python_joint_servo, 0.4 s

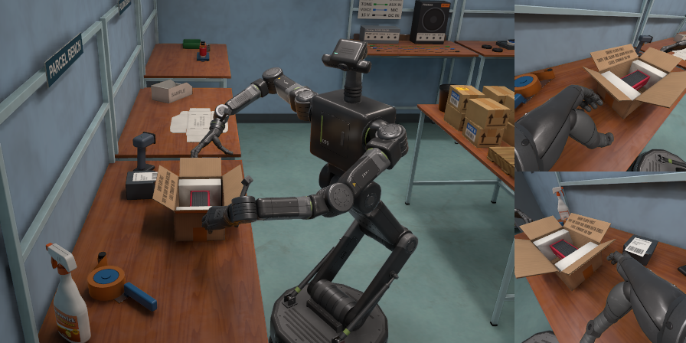R joints 75 105 -95 110 138 -31 -12, 353 -409 136, 4 65 -76, 100 -7 -1, 96, tips 15 -37 106, 21 130 107, 4 130 108, -13 131 104, -30 123 86. L joints 69 13 -36 40 89 -86 -21, 586 63 147, -49 -42 -76, -65 76 0, 61, tips 15 -9 125, 21 -85 126, 4 -85 125, -12 -85 122, -26 -83 111. Torso joints 291. Base. Camera 1333 1306 1012, -52 -74 -42, -83 56 3
right.servo_j([1.314, 1.835, -1.651, 1.925, 2.411, -0.550, -0.215])
right.gripper.move(0.096)
right.move_thumb(0.015, -0.037, 0.106)
right.move_index(0.021, 0.130, 0.107)
right.move_middle(0.004, 0.130, 0.108)
right.move_ring(-0.013, 0.131, 0.104)
right.move_little(-0.030, 0.123, 0.086)
left.servo_j([1.205, 0.221, -0.633, 0.700, 1.559, -1.498, -0.370])
left.gripper.move(0.061)
left.move_thumb(0.015, -0.009, 0.125)
left.move_index(0.021, -0.085, 0.126)
left.move_middle(0.004, -0.085, 0.125)
left.move_ring(-0.012, -0.085, 0.122)
left.move_little(-0.026, -0.083, 0.111)
torso.move(0.291)
base.move(0.000, 0.000, 0.000)

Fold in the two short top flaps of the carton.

right.servo_j([1.284, 1.755, -1.553, 1.914, 2.269, -0.614, -0.135])
right.move_thumb(0.015, -0.036, 0.106)
right.move_middle(0.004, 0.130, 0.109)
right.move_ring(-0.012, 0.130, 0.105)
right.move_little(-0.031, 0.125, 0.083)
left.servo_j([1.199, 0.192, -0.651, 0.770, 1.538, -1.500, -0.391])
left.gripper.move(0.060)
left.move_thumb(0.015, -0.009, 0.124)
left.move_little(-0.027, -0.087, 0.109)
